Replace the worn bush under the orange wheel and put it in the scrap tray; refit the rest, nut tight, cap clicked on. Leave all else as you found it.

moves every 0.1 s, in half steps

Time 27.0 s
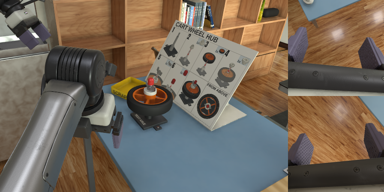C531 R474586354503596529599502485094e451570267 L414575462560579490495492401094e322574504

hold
B505500500
B517500500
B533500500
B547500501
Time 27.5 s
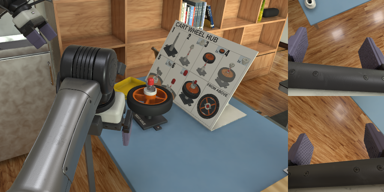C531 R478586357503596528599502485094e457570270 L418575465560579490495491401094e328574507

B555500501
B557499500
B552499500
B541500500
B526500501
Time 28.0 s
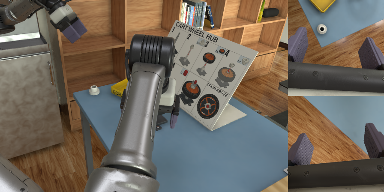C531 R505585371503596529599501485094e480570283 L445574480561579490495492400094e351574520

hold
hold
hold
hold
hold
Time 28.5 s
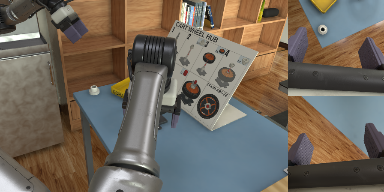C531 R504586371503596529599502485094e482570285 L444575480560579490495492400094e353574521

hold
hold
hold
hold
R501500510500504498466
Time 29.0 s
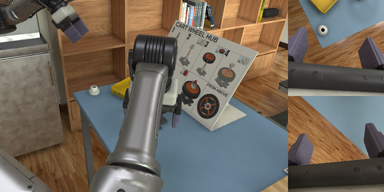C531 R505586372503596529599501485094e483570285 L444575480560579490495492400094e353574521

R501500524502508496500
R501500550504516496500
R500502572506522497500
R500502595508528497500
R500500607510534497500
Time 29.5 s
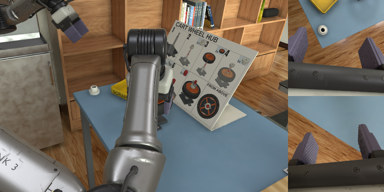C531 R505586389511594532594500467069e487575298 L444575480560579490495492400094e353574521

R500500613511536495500
R502502613511536495500
R502502613511536493500
R500502611511536493500
R500500611509536493500
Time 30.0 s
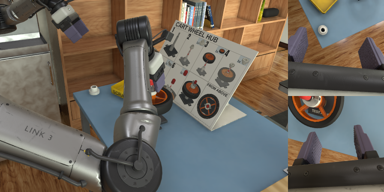C531 R505586418527590534579500438060e491581326 L445575480560579490495492400094e353574521

R500500609509534493500e501496605
R501500599507530491500e502482591
R503500581507526493500e500480576
R502500557505520494500e500484554
R500502534502512496500e501486532
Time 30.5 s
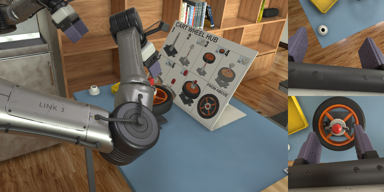C531 R505586439539587531562500422060e491578348 L444575480560579490495492400094e353574521

R500500516e503490512
R502500504
hold
hold
hold
R504508502500500500482
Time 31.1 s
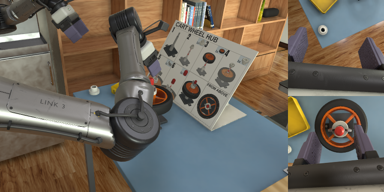C531 R506586440540586531561500421060e492577350 L444575480560579490495492400094e353574521

R508516503
R511530505
R515538506
R513536505
R510528505
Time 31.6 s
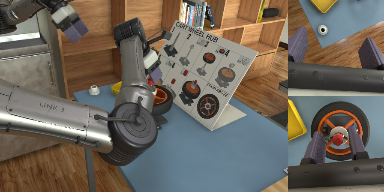C531 R509594441540586531561500421042e490579349 L444575480560579490495492400094e353574521

R508518503
R506512503
R504506500
hold
R500500500
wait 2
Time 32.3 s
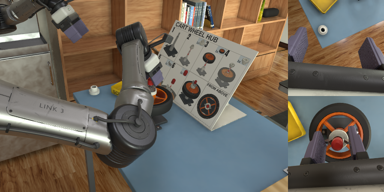C531 R510596442540586531561500421042e490581349 L444575480560579490495492400094e353574521

R500500500500502500460
R500500500500500500460
R500500500500500500460
hold
hold
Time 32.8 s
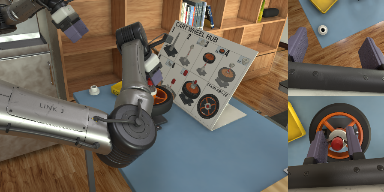C531 R510596442540586531561500421031e490581349 L444575480560579490495491400094e353574521

R500500500500500500465
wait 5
R500496500
R500494500
R500492500
R500490500
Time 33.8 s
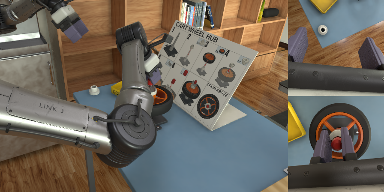C531 R510596442540586530561500421020e490580349 L444575480560579490495491400094e353574521

R500486500
R500492500
R498490500
R500486500
R500482500
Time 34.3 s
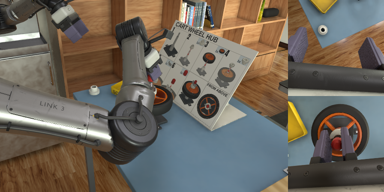C531 R510593442540586531561500421020e491579350 L444575480560579490495491400094e353574521

R500482500
R500486500
R500492500
hold
hold
R499494494 L507502495502504502466
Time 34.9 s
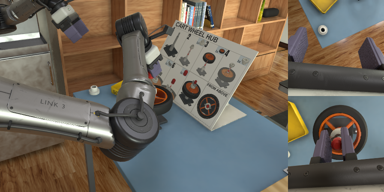C531 R510590442540586531561500421020e491577350 L444575480560579490495491400094e353574521

R498492484 L517506488504508504500
R498500462 L535510476503516508500
R498518441500502500500 L550514465505524513500
R496536423 L559520458506528515500
R495550415500502500500 L563522457506530517500
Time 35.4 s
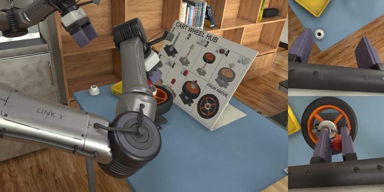C531 R509591433541586531560500420020e492580339 L452577474553584485482494402079e368576518

R493560415500502502500 L565522457508532517500
R495566417500504502500 L565520457508532517500
R495570421 L565520457510530515500
R494574427500502500500 L563520459512530515500
R495580435500502500500 L563520459512530515500
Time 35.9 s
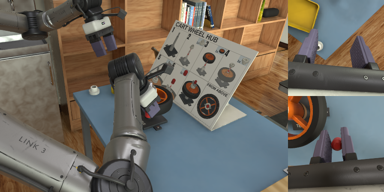C531 R508608411541586530559500419020e486588316 L469583463535592480457497410060e392575509

R498584443 L565520459512530515500
R498580462500502500500 L565520459514530516500
R499570476 L565520459515530514500
R499556490 L565520461517530514500
R498544496 L565520461517530512500
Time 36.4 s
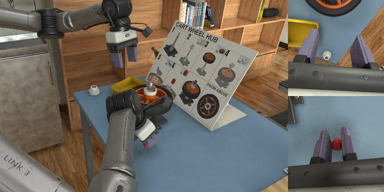C531 R507629400541586529557500418020e480593306 L488589451514598486432499427060e414569496

R500528500 L567518461517530512500
R500516500 L565518461515530512500
R500508500 L562518463515528510500
L556516468513526507500
L541512476510518505500
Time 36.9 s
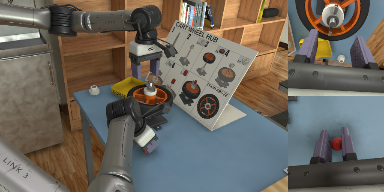C531 R507633400541586529557500418020e479595306 L502593442502600496416500445060e430561478

L526508487508512503500
L513504495
L504500498
hold
hold
hold
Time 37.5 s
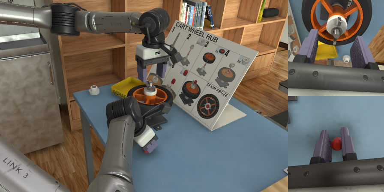C531 R507633400541586529557500418020e479595306 L507595440500600500413500452060e433559473

R500500500
hold
hold
hold
R500500500500500500524 L500500500500500500478
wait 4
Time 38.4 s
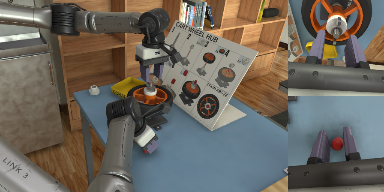C531 R507633400541586529557500418027e479595306 L507595440500600500413500451038e433559473

hold
hold
hold
R500498500 L500504500
R500490500 L498516500
R500480500 L498528498
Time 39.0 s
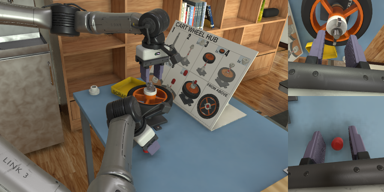C531 R507632400541586529557500418044e479594306 L507596440500600500413500452038e433560473

R500466500500502500500 L498538498
R500450500 L500538500
R500434500498504502500 L500530500500498500500
R500424500498508504500 L500518500
R500412500498510504500 L500508500
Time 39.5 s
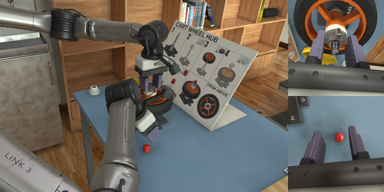C531 R507618400541587527554500416044e482590307 L507604440500600500413500451038e432563472

R500412500498510504500
R500422500498508502500
R500440500498506502500
R500460500
R500476500500502502500
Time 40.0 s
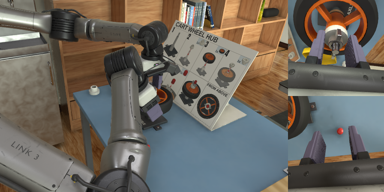C531 R507600400541588523549500413044e487584312 L507604440500600500413500451038e432564472

hold
hold
hold
R500500500 L500500500500500500462
hold
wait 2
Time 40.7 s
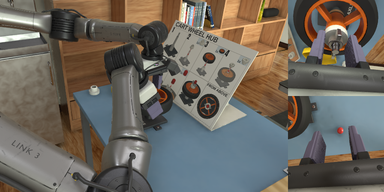C531 R507599400541588523549500413044e488584312 L507604440500600500413500451033e432564472

hold
hold
hold
hold
L498500500500494500500
L498500500500478500500
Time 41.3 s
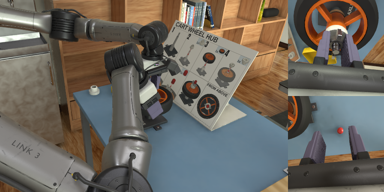C531 R507599400541588523549500413044e488584312 L507604440500600500414500450023e432564472

L498500500500456500500
L498500498500434500500
L500500498500418500500
L500500498500412500500
L498500500500410500500
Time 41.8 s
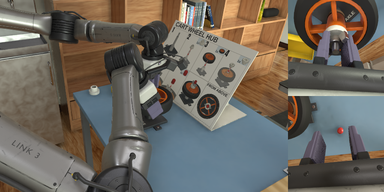C531 R507599400541588523549500413044e488584312 L507604440500600500448500415023e432565471

L498500500498410500500e497522492
L498500500498410500500
L498500500500412500500
L498500500500418500500
L498500500500434500500
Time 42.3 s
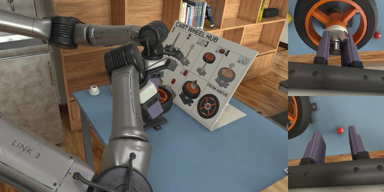C531 R507599400541588523549500413044e488584312 L507604440500600500530500405023e432569469

L498500500500456500500
L498500500500478500500
hold
hold
L498500498500500500540
L498500498500502500540
